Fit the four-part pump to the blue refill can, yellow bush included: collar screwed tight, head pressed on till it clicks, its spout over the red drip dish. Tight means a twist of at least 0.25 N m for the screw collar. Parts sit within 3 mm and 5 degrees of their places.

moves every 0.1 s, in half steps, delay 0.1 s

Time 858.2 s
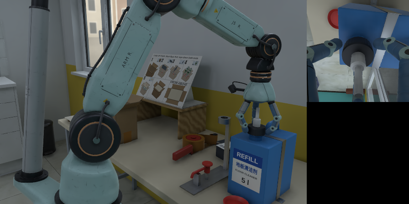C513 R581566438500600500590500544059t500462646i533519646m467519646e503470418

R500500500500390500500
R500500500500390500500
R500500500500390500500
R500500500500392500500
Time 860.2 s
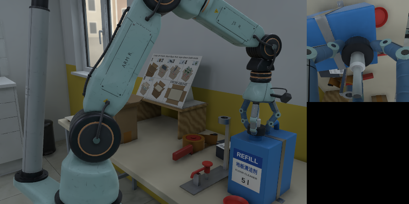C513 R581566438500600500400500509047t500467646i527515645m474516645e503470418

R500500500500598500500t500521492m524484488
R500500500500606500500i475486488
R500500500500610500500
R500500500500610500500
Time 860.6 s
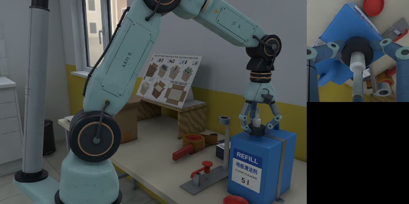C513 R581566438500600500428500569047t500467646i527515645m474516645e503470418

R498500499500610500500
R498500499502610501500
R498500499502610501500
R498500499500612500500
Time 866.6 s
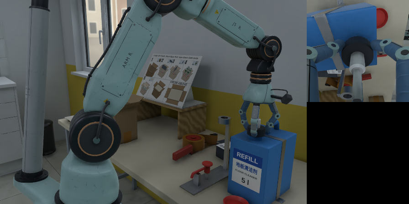C513 R581567438500600500400500501048t500467646i527516646m472515646e504470418

R500498500500524500500t500518493m523488490
R500498500500548500500t500517494i478487490
R500498500500574500500m521488491
R500500500500598500500i478488490
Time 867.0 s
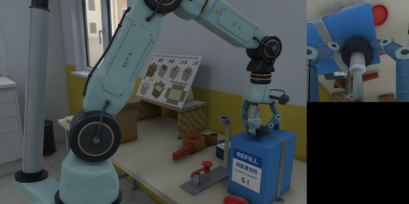C513 R581567438500600500402500520047t500468646i528515646m473516646e504470418

R500500500500608500500
R498498499500608500500
R498500499500608500500
R498500499500610500500
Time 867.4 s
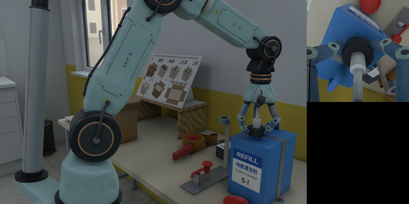C513 R581567438500600500453500588047t500468646i527516646m473515646e504470418

R498500499500610500500
R498500499500610500500
R498500499500610500500
R497500501500612500500
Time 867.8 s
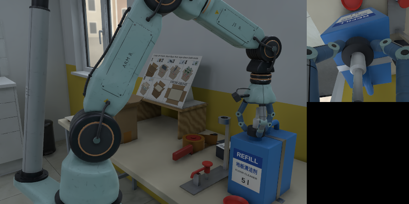C513 R581568438500600500523500597047t500468646i527516646m472516646e504470418

R497500501502608501500
R498500499502610501500t500515495i479488491m521488491
R497500501500608500500
R497500501500610500500
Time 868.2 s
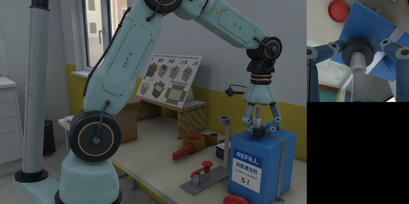C513 R581568438500600500592500539047t500468646i527516646m472516646e504470418

R497500501500610500500
R497500501500610500500i480488491m520488491
R499500502500610500500
R499500502500610500500
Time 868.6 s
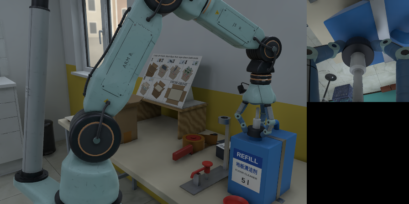C513 R581568438500600500595500468047t500468646i527516646m472516646e504470418

R497500501501608498500
R497500501501610498500
R499500502502610501500
R499500502502610501500
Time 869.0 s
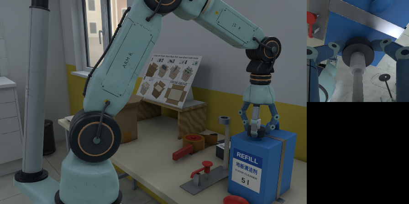C513 R581568438500600500540500408047t500468646i528516646m473516646e504470418

R499500502500608500500
R499500502500610500500
R499500502500610500500
R500500500500606500500t500511496i483491493m515491494
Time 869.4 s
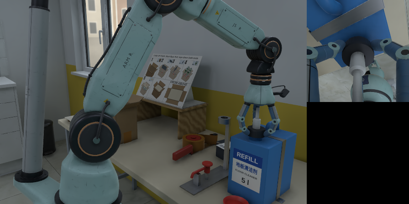C513 R581568438500600500459500409047t500468646i528516646m473516646e504470418

R500500500500586500500t500504499i494497499m505497499
R499500502500562500500t500499500i501501500m499501500
R500500500500534500500t500497500i503502500m497502500
R500500500500508500500t500497500i503502500m497502500
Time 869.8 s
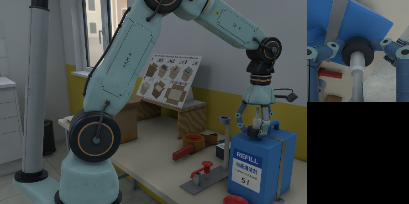C513 R581568438500600500412500452050t500467646i529516647m472517646e504470418

R500500500500482500500
R500500500500458500500m498501500
R500500500500432500500t500499500i501501500m498501500
R500500500500414500500t500498500
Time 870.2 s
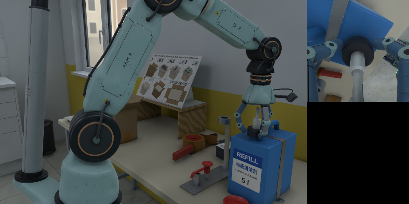C513 R581568438500600500418500443056t500464646i532518647m469518646e504470418

R500500500500406500500
R500500500500404500500m499500500
R500500500500404500500
R500500500500404500500
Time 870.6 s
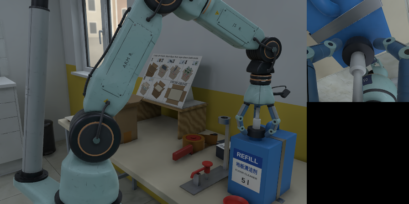C513 R581568438500600500472500404059t500462646i533519647m468519646e504470418

R500500500500406500500
R500500500500404500500
R500500500500404500500
R500500500500406500500
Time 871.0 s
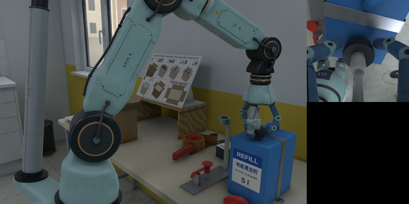C513 R581568438500600500543500410059t500462646i533519647m468519646e504470418

R500500500500406500500
R500500500500408500500t500504500i496498500m504498500
R500500500500426500500
R500500500500446500500t500504500i496498500
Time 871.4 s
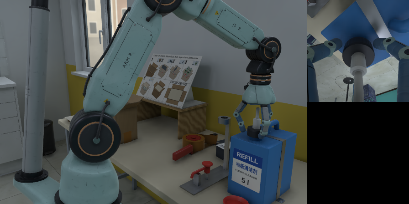C513 R581568438500600500592500460058t500463646i532518647m468519646e504470418

R500500500500472500500t500504500i496498500m500500501
R500500500500490500500t500499500i499499500
Rt500506498i491494497m510494497
R500500500500504500500t500515495i480487491m521488491
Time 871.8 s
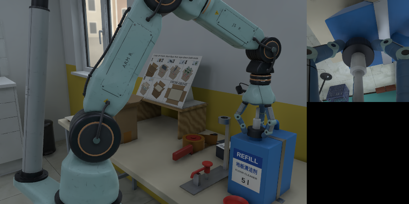C513 R581568438500600500599500485052t500467646i528517647m470517647e504470418

R500500500500524500500t500522491i472483485m529483485
R500500500500548500500t500520492i473485486m526485487
R500498500500574500500t500519493i474486487m524485488
R498498499500596500500t500518493i475487488m523485489
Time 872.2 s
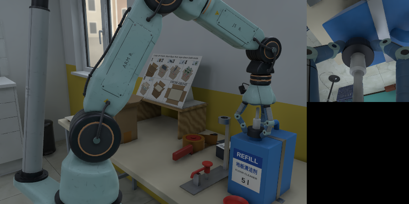C513 R581568438500600500594500467047t500469645i527515646m473517646e504470418

R498500499500606500500t500517494i476487489
R498500499500608500500m522485490
R498500499500608500500i476488489
R498500499500604500500
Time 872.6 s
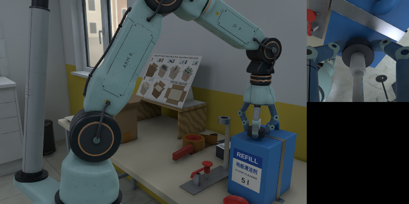C513 R581568438500600500545500411047t500469645i527515646m473517646e504470418

R497500501500586500500
R497498501500564500500t500517494m521486490
R497498501500558500500
R497498501500556500500
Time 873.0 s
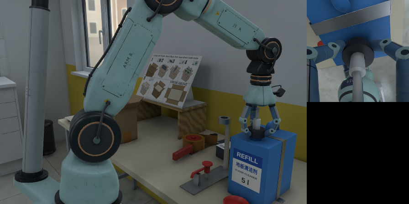C513 R581568438500600500482500402047t500469645i527515646m473516646e504470418

R497498501500556500500
R497498501500554500500
R497498501500550500500i476490490m520485491
R499498502500548500500
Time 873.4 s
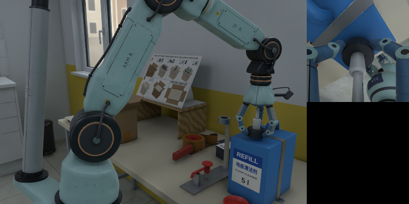C513 R581569438500600500443500418047t500468646i528514646m474517646e504470418

R500498500500546500500i474493490m517483491
R500498500500544500500i473495490m515481492
R500498500500544500500t500516495i472498490m513480492
R498498499500538500500i471500490m513479492
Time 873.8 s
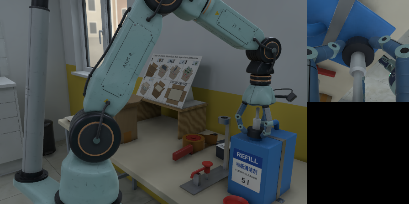C513 R581569438500600500420500441047t500469645i531510646m476520646e504470418

R498498499500524500500t500515495i470502490m512479492
Rt500514495i470504491m511478492
Ri471507491m511477492
Rt501513495i473507491m510476492
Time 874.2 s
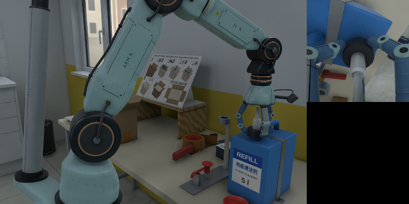C513 R582568438500600500411500455047t500469646i530508646m475520646e504470418

Rt500510497i480502495m510484495
Rt500503499i494500499m503494499
Rt500499500i501500500m499501500
Rt500497500i502502500m497502500
R497500501t500496500i503504500m496503500
Rt500494500i504507500m495500500
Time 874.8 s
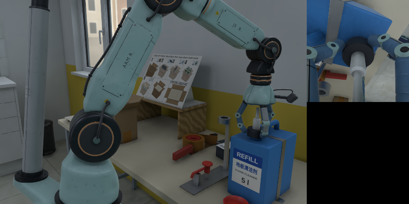C513 R581568438500600500410500456052t500466646i533508646m473521646e504470418

Rt500496500i502510500m495499500
Ri500507500m496498500
R500498500i498504500m498498500
R500488500
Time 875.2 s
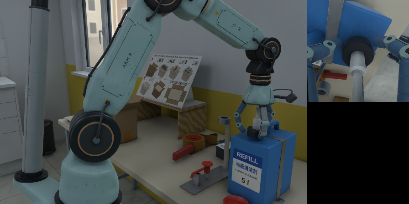C513 R581568438500600500410500456062t500461646i535518646m467521646e504470418

R500472500
R500446500
R500426500t500504500i496498500m504497500
R498418499
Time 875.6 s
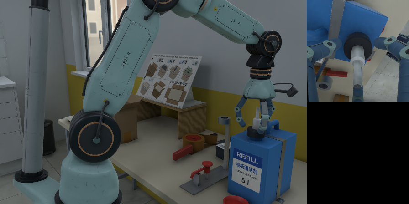C513 R581562438500600500410500456062t500461646i534519646m466520646e502469417

R492422502500496500500t500504500i496498500
R470440517499480502500i497499500m503498500
R444460533499462502500t500509498i488494497m511494497
R429488545500444500500t500502500i496498499m504498499
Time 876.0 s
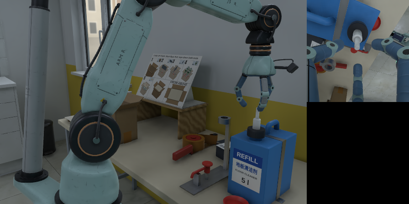C513 R578546440500600500413500450052t500466646i530517646m471517646e496466416

R421516550500428500500t500508498i490494497m510494497
R431544548499420502500t500497502i505503502m495503502
R443562544499416502500
R456574537502416501500
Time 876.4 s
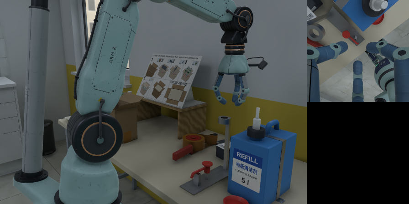C513 R562548450501600499449500414036t500472645i522513645m478512644e486463415

R464578530502416501500t500498500
R474580526502416501500
R479584525502416501500
R482590524500414500500
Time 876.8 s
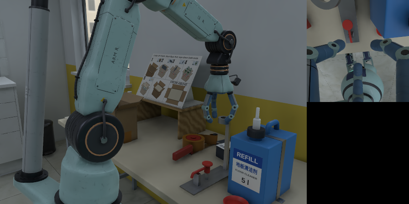C513 R554565457500600500510500401049t500467647i528516647m472516647e487464418

R483592522500416500500
R486596520502420501500
R490600517502428501500
R494596515500440500500
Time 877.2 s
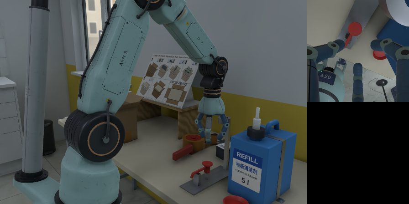C513 R550585462500600500567500426050t500467647i528517647m472516647e494468424

R496584511501456498500
R497560505501476498500
R498538499
R501516498
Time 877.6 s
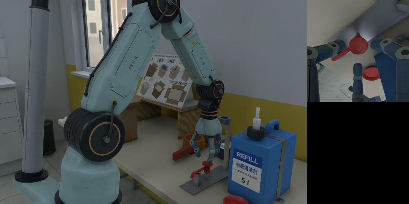C513 R549605464500600499588500453050t500467647i528517647m472516647e504475432

hold
hold
hold
R500510500
R500524500
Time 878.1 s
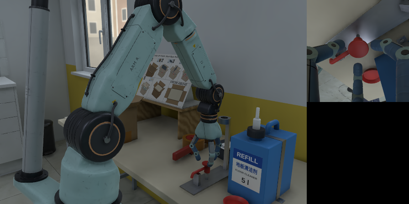C513 R550606464500600500588500453050t500467647i528517647m472516647e505476433

R501536498
R501544498t500506500i495497500m505497500
R501540498t500512500i489494500m510494500
R501528498t500512500i489494500m510494500
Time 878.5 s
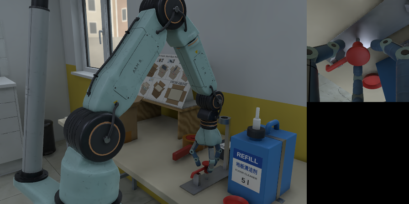C513 R550613464500600500588500453047t500468647i527516647m473516647e508479435

R501514498t500512500i489493500m511494500
R500506500t500504499i495497498m505497498
Rt500512495i484491492m516491492
Rt500516492i480488488m520489488
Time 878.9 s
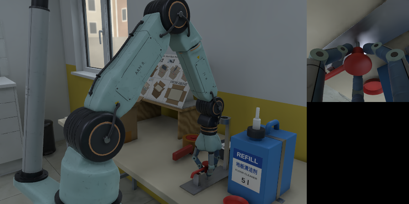C513 R550617464500600500588500453019t500482646i515509646m485509646e510481437

Rm518490490
Rt500516492i482488489m517489490
R500496500t500515492
R500486500i483489489m516490490
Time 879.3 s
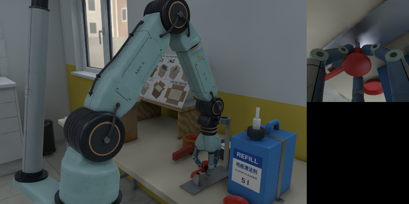C513 R550617464500600500588500453015t500484646i513508645m487508645e510481437

R500472500
R496446500
R490422501t500514493i484489490m515490491
R488406500t500515492i483488489m516489489
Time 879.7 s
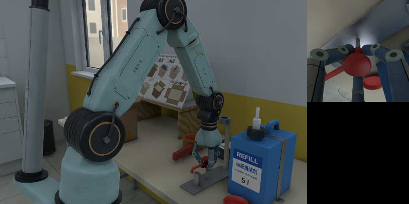C513 R549610464500600500588500453015t500484646i513508645m487508645e506477434

R489396496t500517491i481487487m519488488
R496394491t500519489i478486484m521486485
R504394484t500520488i477485483m522486484
R517398478t500520489i478485484
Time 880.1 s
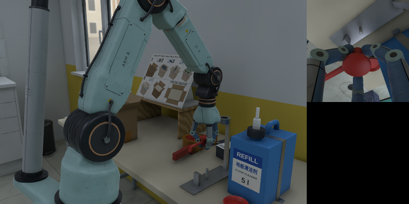C513 R547588463501600500588499453014t500484646i513508645m488508645e494468425

R528402475t500521489i477485484m522485484
R539408467499502502500t500521488i477484483
R547412462
R556420458
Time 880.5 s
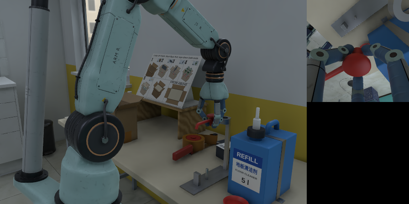C513 R553566457500600500588500453014t500484646i513508645m488507645e486463417

R564428456
R573436452
R577444449
R573456452
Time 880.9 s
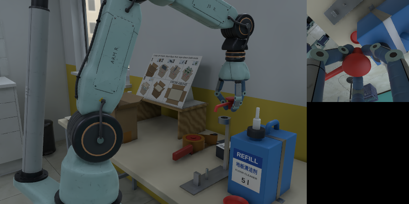C513 R567550447500600501588500452014t500484646i513508645m488507645e489464416

R569466456i478484484
R549486470
R527504485
R508508493
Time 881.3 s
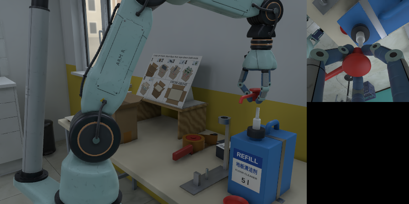C513 R581543438500600501588501452014t500484646i513508645m488507645e497467416

hold
R500500500
hold
hold
R501508503503498502500
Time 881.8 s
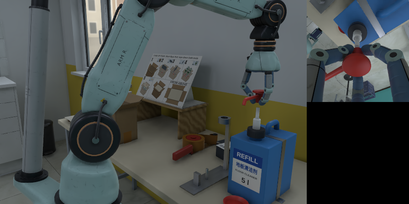C513 R582544437500600500588500452014t500484646i513508645m488507645e498467416

R500518504504498505500m521484484
R501522503504498505500
R499522502
R500520500
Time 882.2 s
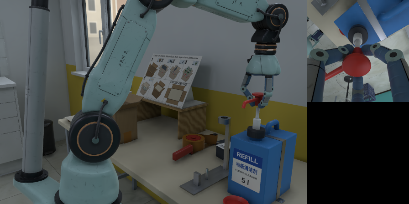C513 R582547438497600503588503454014t500484646i513508645m488507645e500468416

R500516500
R499518502i479484485
R501520503
R501520503
